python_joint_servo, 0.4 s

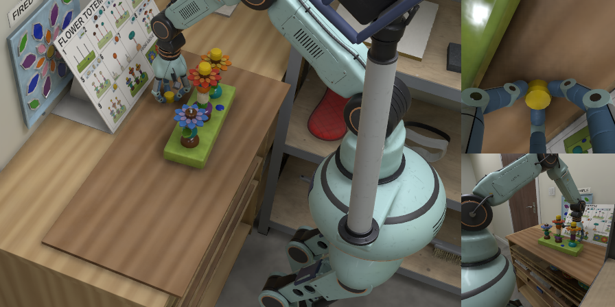R joints 5 45 87 1 41 -20, 547 -50 30, -1 0 -100, 97 25 -1, 26, tips 0 -21 146, 18 10 147, -18 10 147. Torso joints 279. Base. Camera -184 1170 1378, 26 -62 -74, -88 -47 8
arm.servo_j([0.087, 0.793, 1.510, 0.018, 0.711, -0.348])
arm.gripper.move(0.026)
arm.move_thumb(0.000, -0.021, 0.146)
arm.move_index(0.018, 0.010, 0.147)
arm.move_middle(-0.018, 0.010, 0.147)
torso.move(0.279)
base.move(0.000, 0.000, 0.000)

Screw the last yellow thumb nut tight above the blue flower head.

arm.servo_j([0.088, 0.754, 1.520, 0.017, 0.740, -0.348])
arm.gripper.move(0.011)
arm.move_thumb(0.000, -0.012, 0.142)
arm.move_index(0.005, 0.003, 0.141)
arm.move_middle(-0.006, 0.004, 0.141)
